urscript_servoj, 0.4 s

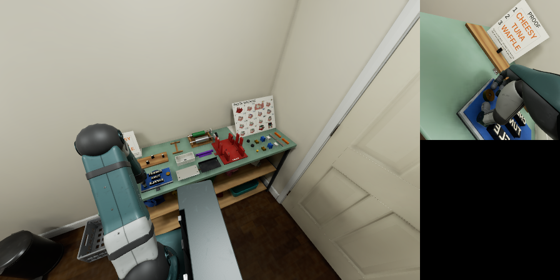R joints 76 41 122 -20 -8, 191 -487 17, -7 -3 -100, 34 -94 0, 21, tips 17 21 106, 17 71 108, 6 44 73. Torso joints 637. Base. Head -105 41. Camera -82 91 797, -20 -73 -66, -97 26 0
servoj([1.3283, 0.7125, 2.1301, -0.3535, -0.1315])
rq_move(198)
set_thumb([0.017, 0.021, 0.106])
set_index([0.017, 0.071, 0.108])
set_middle([0.006, 0.044, 0.073])
set_torso([0.637])
set_base([0.000, 0.000, 0.0000])
set_head([-1.8345, 0.7206])

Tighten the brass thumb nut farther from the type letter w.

servoj([1.3122, 0.7165, 2.1389, -0.3948, -0.3785])
rq_move(196)
set_thumb([0.017, 0.021, 0.107])
set_index([0.017, 0.072, 0.108])
set_middle([0.006, 0.044, 0.074])
set_base([0.000, 0.000, 0.0004])
